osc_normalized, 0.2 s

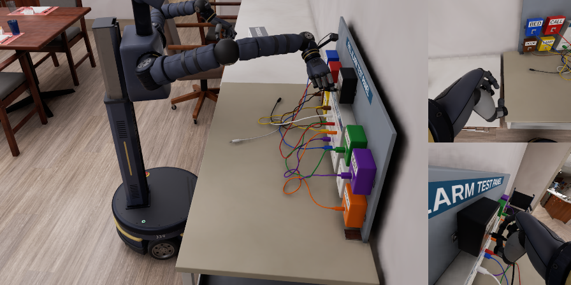R 718 -456 271, 33 -35 -88, -20 -93 30, 1, tips 16 34 107, 20 56 109, 7 45 63, -10 43 56, -22 42 51. L 436 251 225, 4 -50 -87, -100 -7 0, 13, tips 17 -27 107, 17 -67 107, 6 -43 74, -10 -40 66, -21 -39 59. Base. Camera 174 -1664 941, 7 82 -57, 99 -12 -4

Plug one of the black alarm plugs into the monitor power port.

[0.000, 0.000, 0.000, 0.000, 0.000, 0.000, 0.99, 0.001, 0.004, -0.006, 0.000, -0.003, -0.006, 0.000, 0.000, 0.000, 0.000, 0.000, 0.000, 0.000, 0.000, 0.000, 0.000, 0.000, 0.000, 0.000, 0.000, 0.000, 0.73, 0.000, 0.000, 0.000, 0.000, 0.000, 0.000, 0.000, 0.000, 0.000, 0.000, 0.000, 0.000, 0.000, 0.000, 0.000, 0.000, 0.000, 0.000]
